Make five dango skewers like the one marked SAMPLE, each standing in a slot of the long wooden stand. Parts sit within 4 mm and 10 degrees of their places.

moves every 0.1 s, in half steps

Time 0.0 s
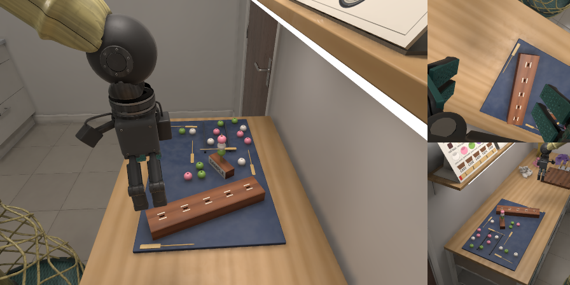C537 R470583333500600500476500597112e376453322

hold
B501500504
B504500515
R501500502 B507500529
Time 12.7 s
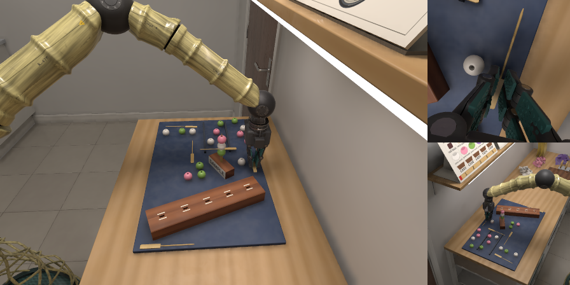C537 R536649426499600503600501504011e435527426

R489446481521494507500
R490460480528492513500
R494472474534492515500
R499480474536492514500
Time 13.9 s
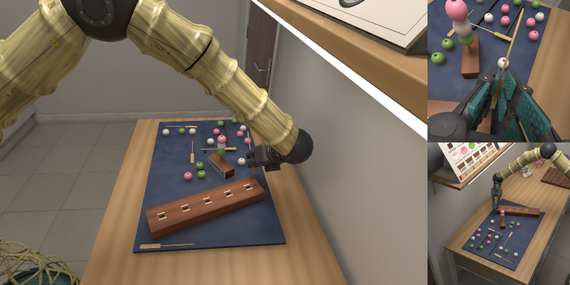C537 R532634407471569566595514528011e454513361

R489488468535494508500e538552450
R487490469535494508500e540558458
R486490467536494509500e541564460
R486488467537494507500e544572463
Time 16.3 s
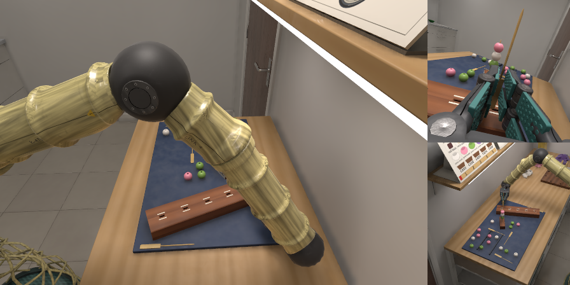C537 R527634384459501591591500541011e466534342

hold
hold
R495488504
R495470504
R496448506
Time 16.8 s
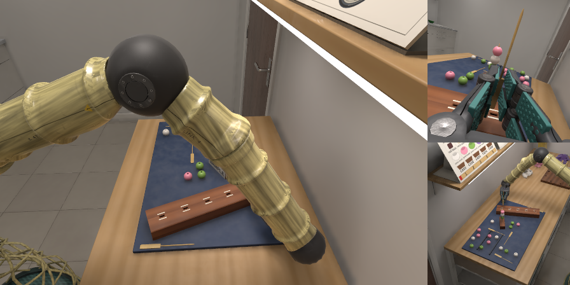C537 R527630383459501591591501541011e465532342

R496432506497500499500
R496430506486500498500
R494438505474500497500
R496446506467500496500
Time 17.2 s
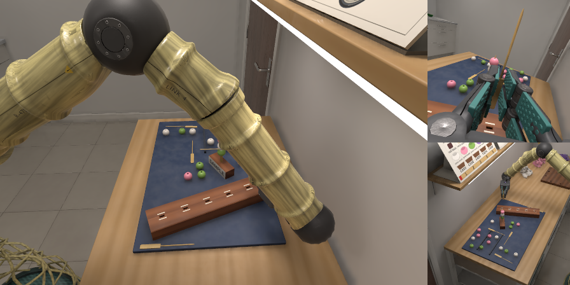C537 R527618383460511591592504540011e458518348

R497452504462500496500
R502458499462500496500e515526540
R508462494462502496500e522534536
R515470486463504498500e529544528
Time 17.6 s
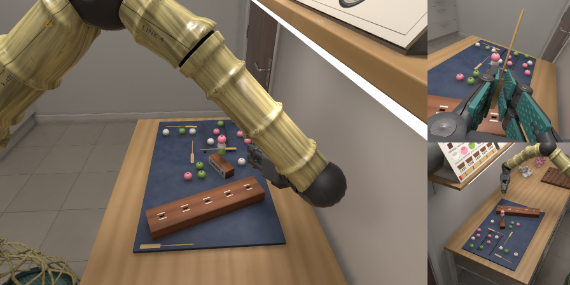C537 R528607382463540584593512535011e449507362

R524484477464504495500e539556521
R531508472464506495500e549568518
R534526470464506495500e552572519
R533540471464508495500
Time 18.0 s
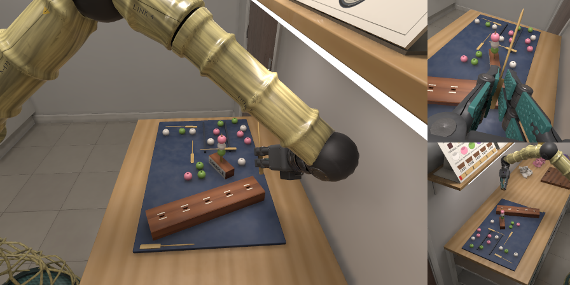C537 R533607376468563571595517527011e448508373

R533548471464508495500
R532552474464508495500
R530554474463510493500
R525556479465510492500
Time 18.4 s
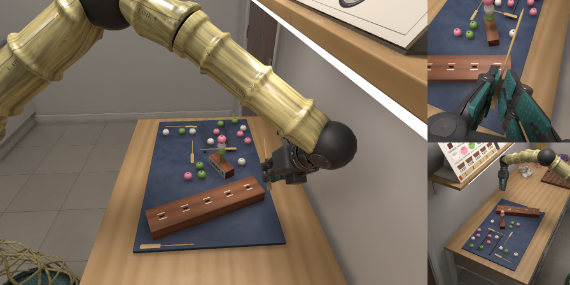C537 R537614372475579556597518518011e451515383

R522554481464510491500
R517554481464510491500e504542567
R514552484466510490500e497542572
R510550488465512488500
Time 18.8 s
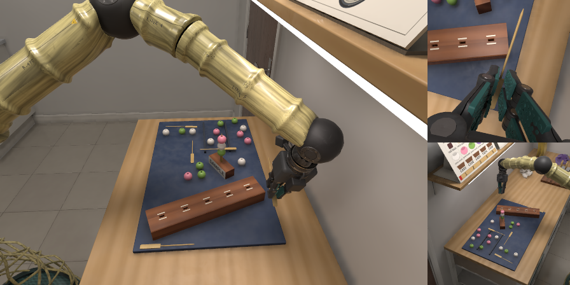C537 R541627368485594532599514504011e451523397

R504546489465512488500
R501544493465512488500
R497544495467512487500
R495548498472510487500e489558570
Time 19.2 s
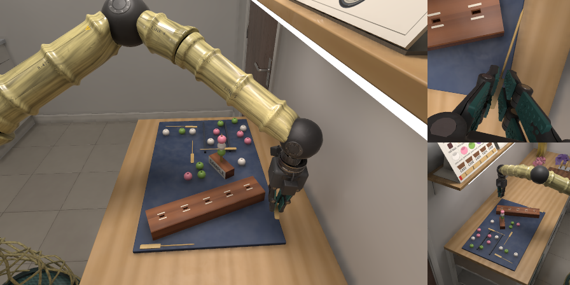C537 R543638366496599509600505493011e447531413

R493556499477508489500
R494568501486504494500
R496574500494502496500
R498562496
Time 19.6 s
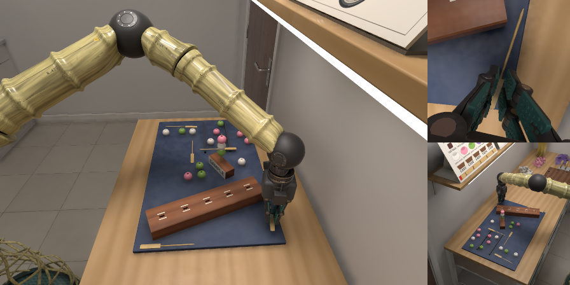C537 R541652366500600500599500490011e446541421

R502542499e519532493
R504522498
R504510498
hold
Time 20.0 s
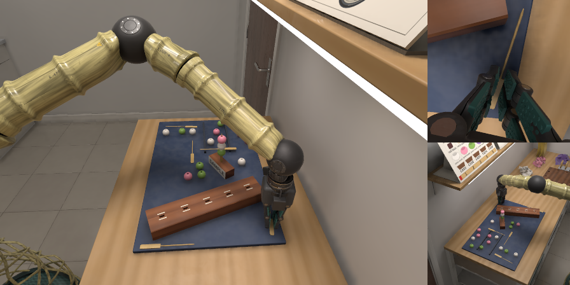C537 R542655366500600500599500490011e449545420

hold
R500502500500500500514
R499502498500500500513
hold
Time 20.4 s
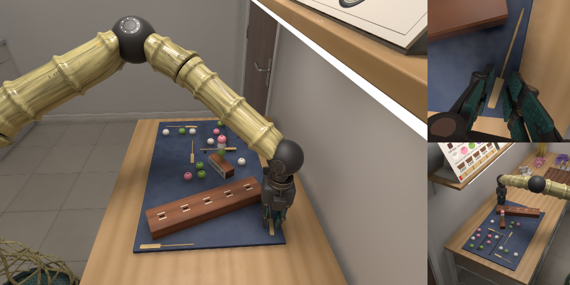C537 R542655366500600500599500490024e449545420

R500504500
R500502500
R500492500
R499476503
R496454511
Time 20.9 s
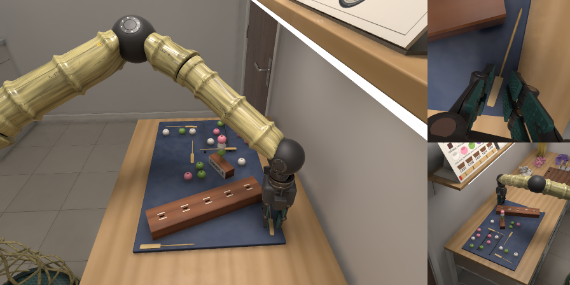C537 R542654366500600500599500490024e448543420

R493442517500500500516
R491456518
R492476515e495502509
hold
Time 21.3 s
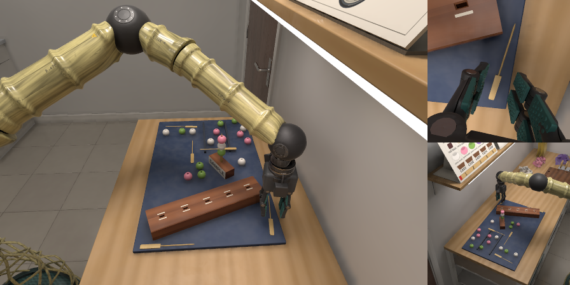C537 R542645369500600500599500490040e444539423

hold
hold
R502502499
hold
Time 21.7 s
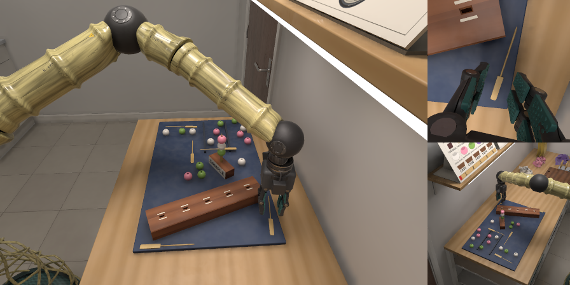C537 R541644370500600500599500490040e444539423

hold
hold
hold
hold
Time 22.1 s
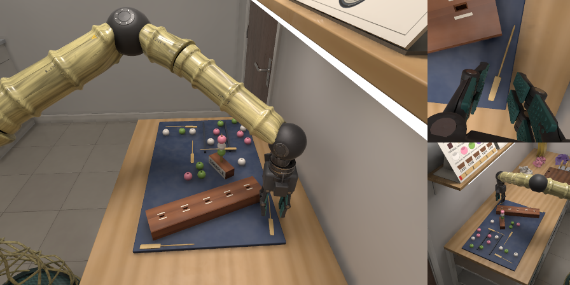C537 R542646369499600500599501490040e445540423

hold
hold
R496494500
R495494498
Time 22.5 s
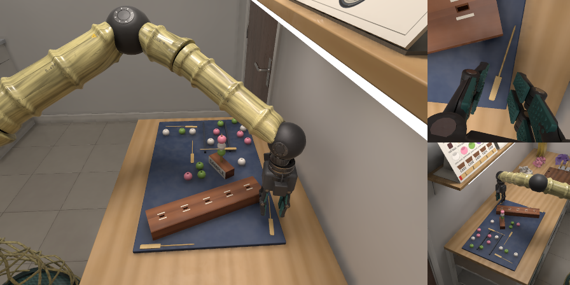C537 R542645370500600500599501490040e444539423

R496496497
R499498498
hold
hold
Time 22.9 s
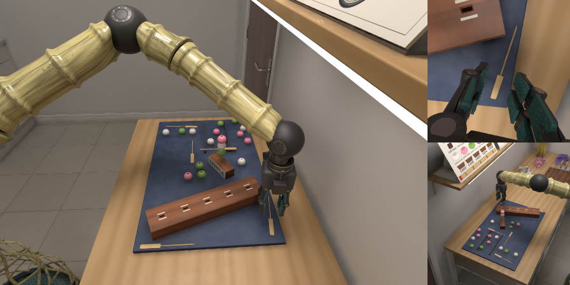C537 R541644369500600500599500490040e445539423

R502510499500500500488
R500516500
R499528498
R499540498
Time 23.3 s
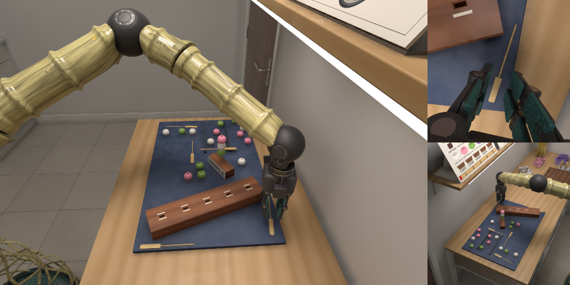C537 R542648369499600500599501490028e446541422

R499538498499500498500
R500528500
R498516501e505514502
R497508499e504512503
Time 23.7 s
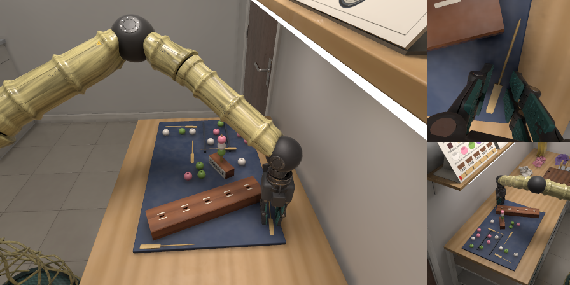C537 R542655369500600500599500490028e448544422

hold
hold
R500504500500500500472
hold
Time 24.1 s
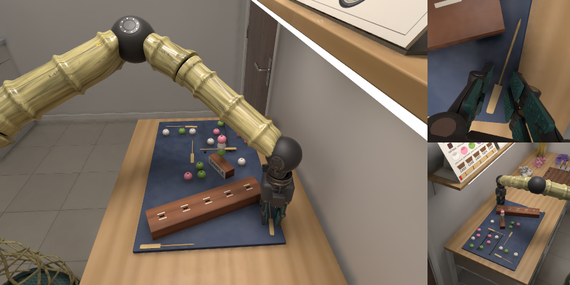C537 R542655369500600500599500490028e448545422

hold
hold
hold
hold
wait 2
